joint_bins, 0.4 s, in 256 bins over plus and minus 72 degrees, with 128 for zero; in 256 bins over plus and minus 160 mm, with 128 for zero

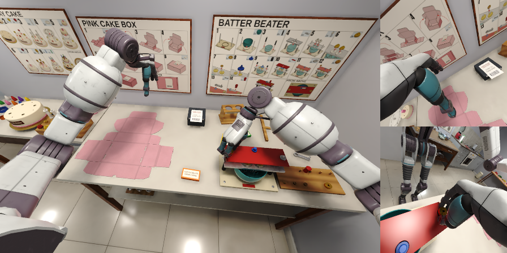R joints 53 42 -52 106 97 -95 -76, 500 -123 194, 1 0 -100, -67 74 -1, 24, tips 21 35 153, 34 79 154, 9 79 154. L joints 53 39 -26 103 39 -92 28, 744 287 347, 0 0 -100, -100 0 0, 119, tips 21 13 152, 30 -130 154, 6 -130 154. Torso joints 568. Base. Camera 108 11 748, 68 8 -73, 12 -99 0

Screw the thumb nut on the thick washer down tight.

128 128 128 128 128 128 128 14 130 140 124 127 125 127 128 126 127 128 128 128 128 128 128 128 255 128 128 128 128 128 128 128 128 128 128 128 128 128
